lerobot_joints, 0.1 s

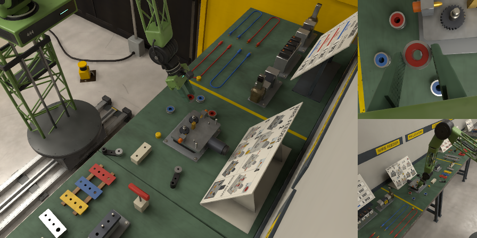R joints -6 55 113 2 -19 0, 909 85 110, 51 4 -86, 8 -100 0, 39. Torso joints 870. Base. Camera 1310 -700 1040, -32 55 -77, 86 51 1
{"j1.pos": -5.9, "j2.pos": 54.9, "j3.pos": 113.3, "j4.pos": 1.7, "j5.pos": -18.7, "j6.pos": -0.1, "grip.pos": 38, "t1.pos": 870.1, "forward.pos": 0.0, "left.pos": 0.0, "turn_left.pos": 0.0}

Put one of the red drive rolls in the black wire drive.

{"j1.pos": -3.6, "j2.pos": 54.9, "j3.pos": 109.9, "j4.pos": 3.3, "j5.pos": -15.3, "j6.pos": -1.7, "grip.pos": 28, "t1.pos": 870.0, "forward.pos": 0.0, "left.pos": 0.0, "turn_left.pos": 0.0}
